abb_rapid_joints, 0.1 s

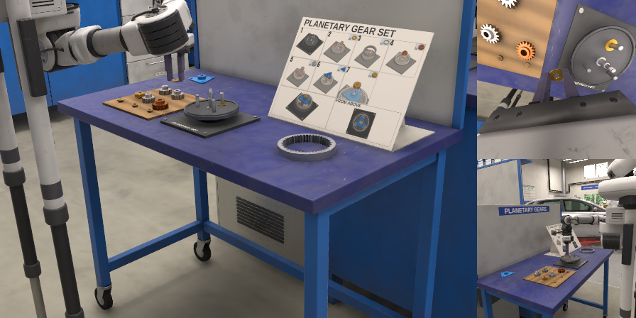R joints 75 99 -75 136 -73 93 -153, 560 -31 120, 0 1 -100, 58 -81 0, 24. Torso joints 585. Base. Camera -322 -1540 549, 54 75 -37, 80 -60 -4
MoveAbsJ [75.4,99.3,-75.2,135.8,-72.9,93.1,-153.4], vmax, fine, tool0;
g_MoveTo 24.3;
Set_torso [584.5];
Set_base [0.0,0.0,0.0];

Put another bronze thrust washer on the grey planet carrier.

MoveAbsJ [80.8,99.2,-76.6,132.0,-74.7,93.7,-154.8], vmax, fine, tool0;
g_MoveTo 15.4;
Set_base [0.0,-0.1,0.0];
